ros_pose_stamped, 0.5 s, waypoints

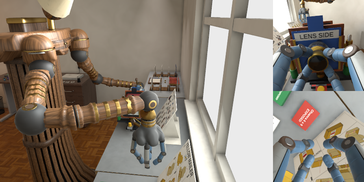R 657 -460 240, 0 0 -100, 100 -1 0, 36, tips 0 -28 179, 28 0 179, 0 28 179, -28 0 179. L 471 402 198, 1 -100 1, -77 0 64, 42, tips 0 29 179, 31 -1 179, 0 -32 179, -31 -1 178. Base. Camera 724 -1199 835, -14 93 -34, 99 14 -2
right_pose: {position: {x: 0.6574, y: -0.4597, z: 0.2401}, orientation: {x: 0.709, y: 0.705, z: 0.000, w: 0.002}}
right_gripper: {position: 0.0363}
right_thumb: {thumb_x: 0.0000, thumb_y: -0.0275, thumb_z: 0.1794}
right_index: {index_x: 0.0280, index_y: 0.0004, index_z: 0.1790}
right_middle: {middle_x: -0.0001, middle_y: 0.0283, middle_z: 0.1793}
right_ring: {ring_x: -0.0279, ring_y: 0.0001, ring_z: 0.1788}
left_pose: {position: {x: 0.4706, y: 0.4017, z: 0.1977}, orientation: {x: 0.639, y: -0.296, z: 0.302, w: 0.642}}
left_gripper: {position: 0.0416}
left_thumb: {thumb_x: 0.0000, thumb_y: 0.0290, thumb_z: 0.1792}
left_index: {index_x: 0.0307, index_y: -0.0008, index_z: 0.1791}
left_middle: {middle_x: 0.0001, middle_y: -0.0322, middle_z: 0.1793}
left_ring: {ring_x: -0.0306, ring_y: -0.0008, ring_z: 0.1784}
base: {forward: 0.0000, left: 0.0000, turn_left: 0.000}

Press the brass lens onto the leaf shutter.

right_pose: {position: {x: 0.6574, y: -0.4598, z: 0.2400}, orientation: {x: 0.709, y: 0.705, z: 0.000, w: 0.002}}
right_thumb: {thumb_x: 0.0000, thumb_y: -0.0276, thumb_z: 0.1794}
right_index: {index_x: 0.0286, index_y: 0.0004, index_z: 0.1790}
right_middle: {middle_x: -0.0001, middle_y: 0.0282, middle_z: 0.1793}
right_ring: {ring_x: -0.0280, ring_y: 0.0002, ring_z: 0.1788}
left_pose: {position: {x: 0.4704, y: 0.4019, z: 0.1978}, orientation: {x: 0.639, y: -0.296, z: 0.302, w: 0.643}}
left_gripper: {position: 0.0624}
left_thumb: {thumb_x: 0.0000, thumb_y: 0.0395, thumb_z: 0.1784}
left_index: {index_x: 0.0406, index_y: 0.0001, index_z: 0.1783}
left_middle: {middle_x: 0.0000, middle_y: -0.0419, middle_z: 0.1783}
left_ring: {ring_x: -0.0418, ring_y: 0.0002, ring_z: 0.1779}
